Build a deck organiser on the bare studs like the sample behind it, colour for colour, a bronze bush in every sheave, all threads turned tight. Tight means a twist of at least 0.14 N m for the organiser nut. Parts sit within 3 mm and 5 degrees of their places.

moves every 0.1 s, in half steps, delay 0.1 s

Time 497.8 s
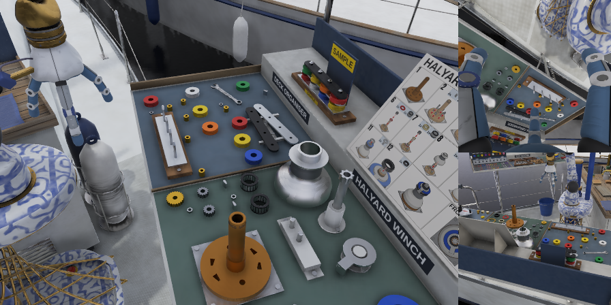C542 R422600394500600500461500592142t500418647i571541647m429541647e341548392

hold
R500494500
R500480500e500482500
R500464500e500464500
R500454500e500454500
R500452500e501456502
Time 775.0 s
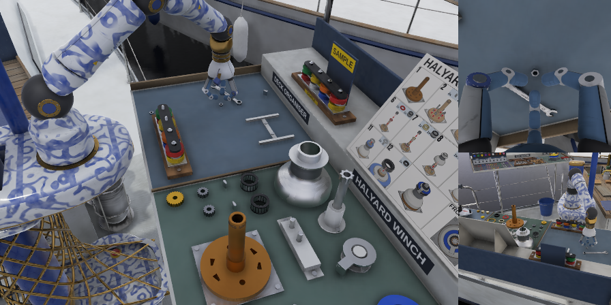C542 R492670519499600500421499561024t500480632i517510633m483510633e450565463

R497542499499522498500
R497546499500518500500
R500534500
R500518500
hold
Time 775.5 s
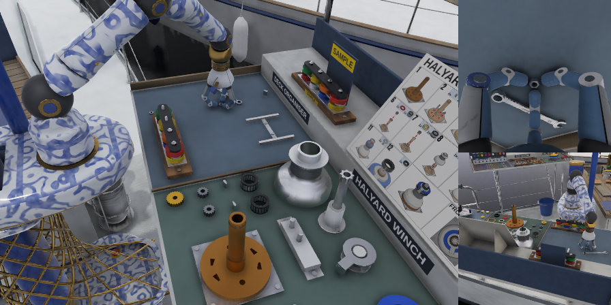C542 R491679519500600500428500570024t500480632i517510633m483510633e452569465

hold
Rt500505501i496498501m504498501
hold
hold
Rt500504500i495498500m504497500
Rt500504500i495498500m504497500
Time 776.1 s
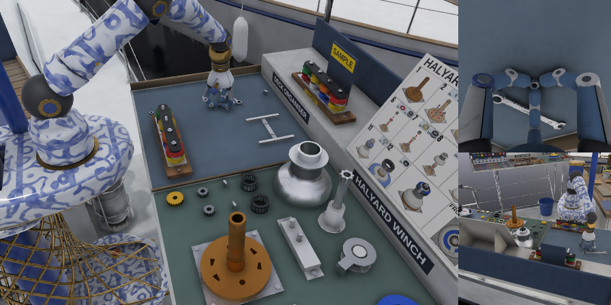C542 R491679519500600500428500570016t500485633i514508633m487508633e452569466

Rt500504500m504497500
Rt500499500i499500500m500499500
Rt500503497i494496495m506496495
Rt500508494i488493490m513493490
Rt500512491i484491486m517491486
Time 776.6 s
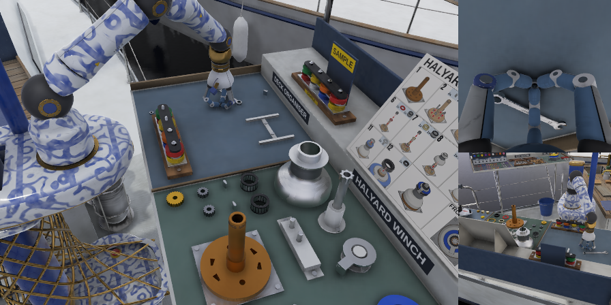C542 R491679519500600500428500569009t500487632i511506632m489506632e452569466

R499496498i485492488
R499488498m515491488
R496466497500496500500
R495442494500490500500
R480434476500482500500
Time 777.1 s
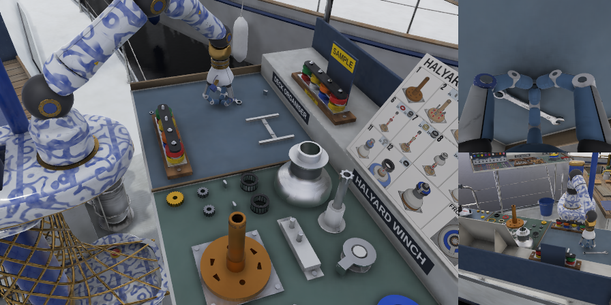C542 R491674518500600500427500568008t500488631i511506631m490506631e451567465

R456444450500476500500
R440458429500472500500
R431470420498468501500
R430476418498468501500
R429476416499470503500
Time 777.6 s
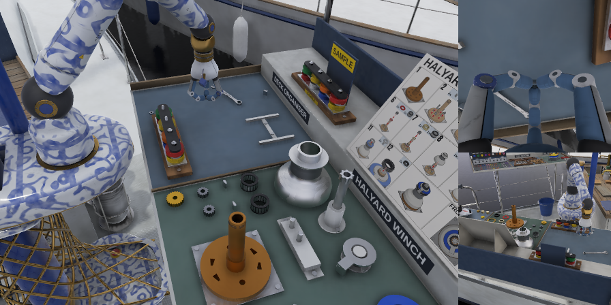C542 R477662503501600500412501548008t500488631i511506631m490506631e440551452

R429476416499470503500
R427476417499468503500
R428478419498468501500
R431478420498470501500
R443480432499476503500
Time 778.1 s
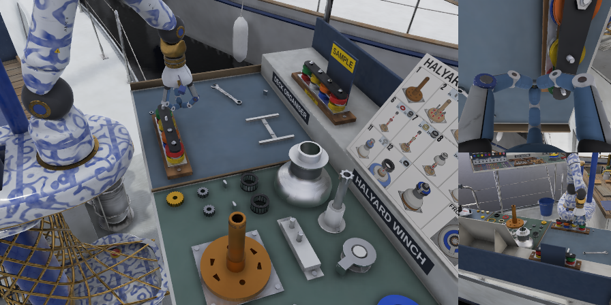C542 R458656481501600501402501522008t500488631i511506631m490506631e420537439

R459486451499486503500
R475492470
hold
hold
R500500500
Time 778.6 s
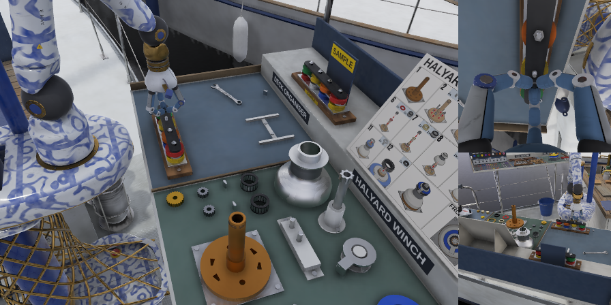C542 R450653472500600501401500513008t500488631i511506631m490506631e405533436

hold
R500502500
R500508500498500501500
R500514500498498501500
R500520500500492500500
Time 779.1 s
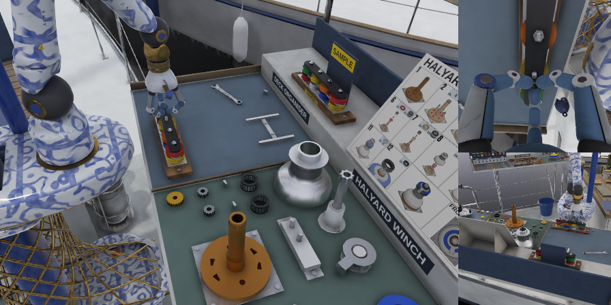C542 R450654472500600500401500513008t500488631i511506631m490506631e406533436

R502520499500480500500
R500512500500464500500
R500506500500452500500
R500506500500448500500
R500506500500460500500
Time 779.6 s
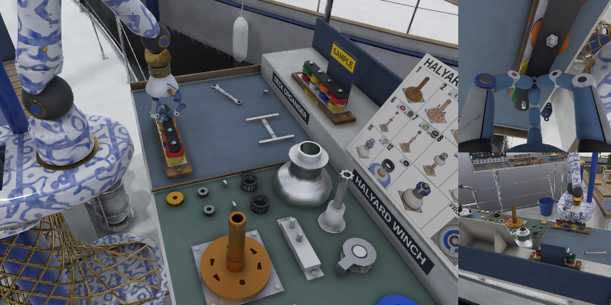C542 R450658472500600500401500483008t500488631i511506631m490506631e411534436

R500502500500482500500
hold
hold
hold
R500504500
R500506500
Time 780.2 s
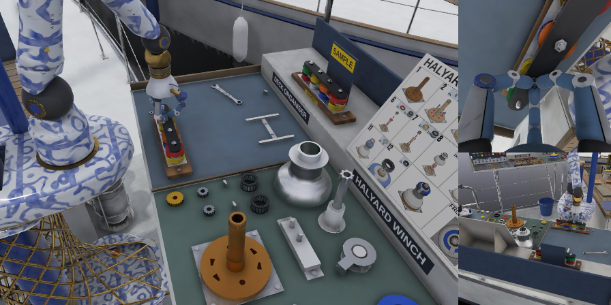C542 R450659472500600500404500471008t500488631i511506631m490506631e412534435

R500504500500510500500
R499502498500526500500
R500500500500548500500
R500500500500568500500
R500500500500588500500
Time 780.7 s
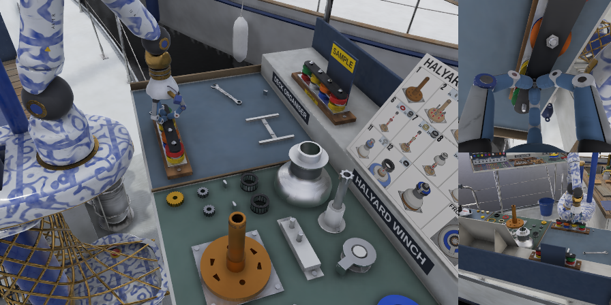C542 R450660472500600500400500496008t500488631i511506631m490506632e413534436

R500500500500604500500
R500500500500610500500
R500500500500610500500
R500500500500612500500
R500500500500612500500
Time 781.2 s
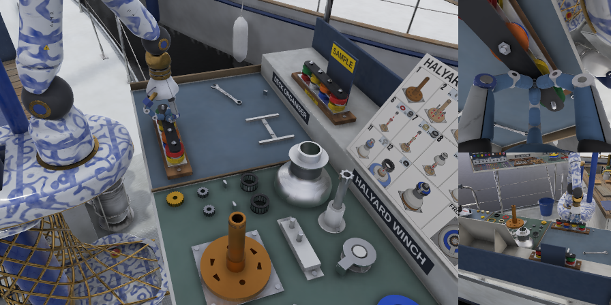C542 R450660472500600500440500580008t500488631i511506631m490506632e411534438

R500500500500612500500
R500500500500610500500
R500500500500610500500
R500500500500612500500
R500500500500612500500
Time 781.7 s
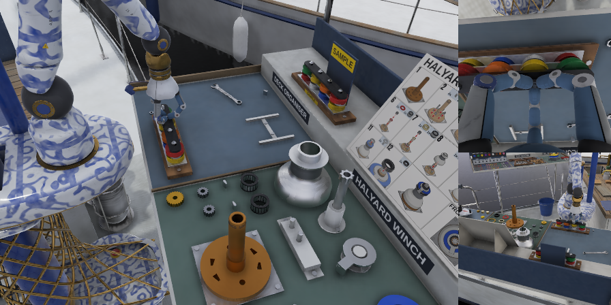C542 R450660472500600500538500593008t500488631i511506631m490506632e410534440

R500500500500612500500
R500500500500612500500
R500500500500612500500
R500500500500612500500
R500500500500612500500
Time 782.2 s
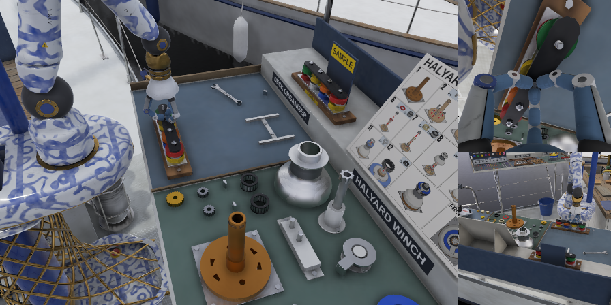C542 R450660472500600500599500514008t500488631i511506631m490506632e409534441

R500500500500612500500
R500500500500612500500
R500500500500612500500
R500500500500612500500
R500500500499612498500t500511493i484492488m515490487
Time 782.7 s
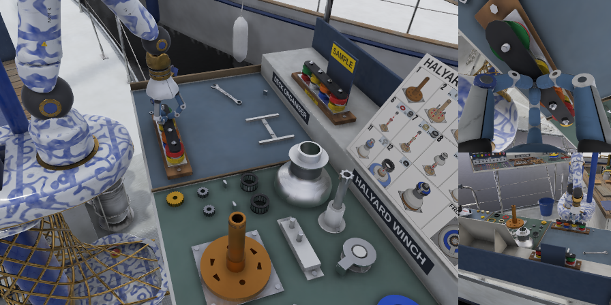C542 R450660472500600500562500422008t500488631i511506631m490506632e408534443

R500500500499610498500
R500500500500610500500
R500500500500612500500
R500500500500612500500
R500500500500604500500
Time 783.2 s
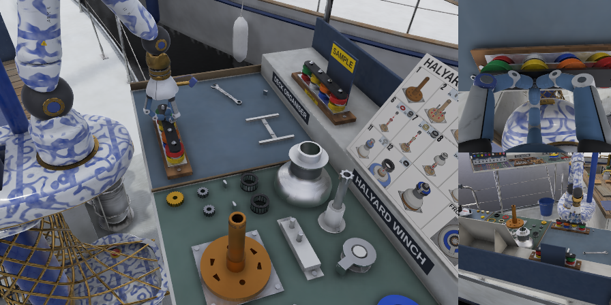C542 R450660472500600499465499406008t500488632i511506632m490506632e407534444

R500500500500566500500
hold
R500500500500504500500
hold
Rt500508495i488494491m512493490
R500500500500494500500t500503498i496498497m504497497
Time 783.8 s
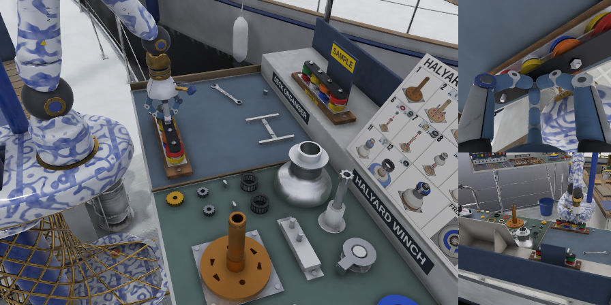C542 R450660472500600500431500428008t500488632i511506632m490506632e407534445

R500502500500488500500t500499500i501500500m499500500
R500502500500480500500t500498500i501501500m499501500
R500500500500468500500t500498500i502501500m498501500
R500500500500436500500t500498500i502501500m498501500
R500500500500402500500t500497500i503501500m497502500
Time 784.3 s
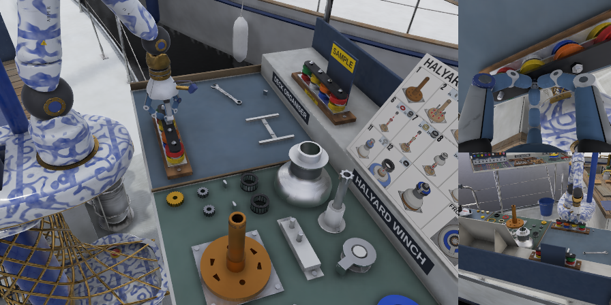C542 R450660472500600500443500418012t500486632i512507632m488506632e407534445

R500500500500388500500t500497500i503501500
R500500500500384500500t500498500
R500500500500384500500i501501500
R500500500500384500500
R500500500500384500500
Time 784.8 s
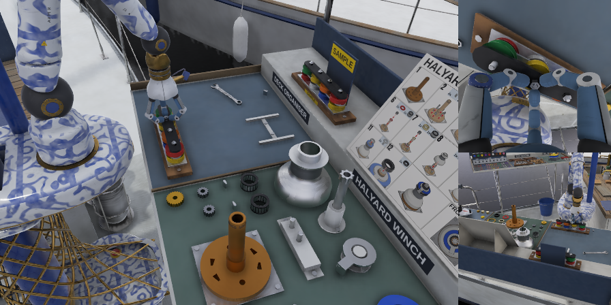C542 R450660472500600500538500407018t500483632i515508632m485508632e407534444

R500500500500384500500t500499501
R499500498500384500500
R499498498500384500500i500500501
R500498500500384500500
R501500502498384501500
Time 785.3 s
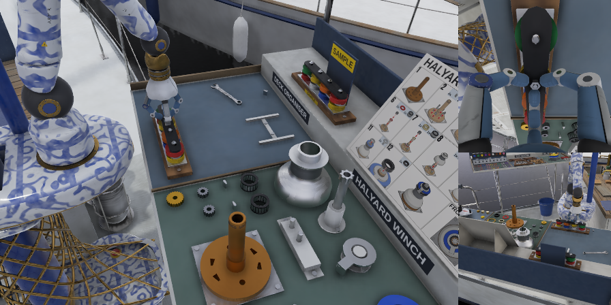C542 R450660472500600500599500489019t500482633i515509632m485508632e408534442

R502500499498384501500
R502500499500384500500
R500500500500384500500e507500488
R500500500500384500500
R500500500500386500500
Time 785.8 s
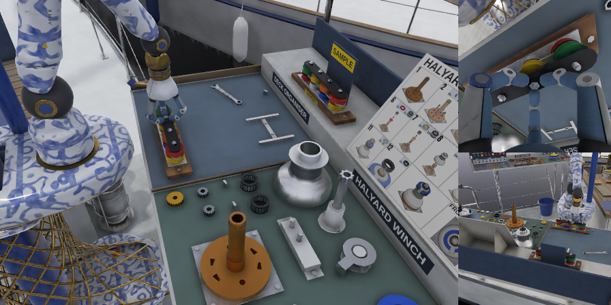C542 R450660472500600500548500588019t500482633i515509633m485508632e410534440

R500500500500384500500
R500500500498384501500
R500498500498384501500
R500498500500384500500
R500500500500384500500
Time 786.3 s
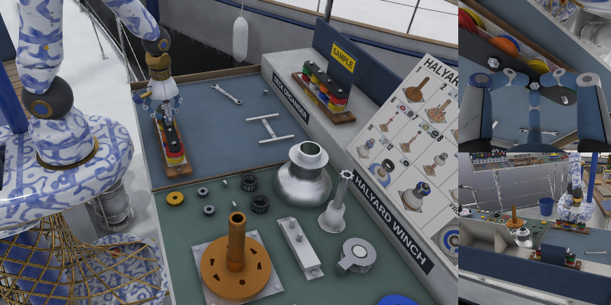C542 R450660472500600500455500589019t500482633i515509633m485508632e411534438

R499500498500384500500
R500500500500392500500
R500500500500432500500
hold
hold
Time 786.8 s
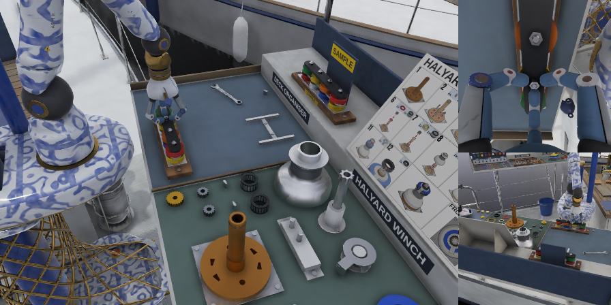C542 R450660472500600500401500516019t500482633i515509633m485508632e412534437

hold
R500500500500506500500t500505500i495497500m504498501
R500500500500512500500
R500500500500516500500t500505500
R500498500500526500500t500505500i495497500m505497500
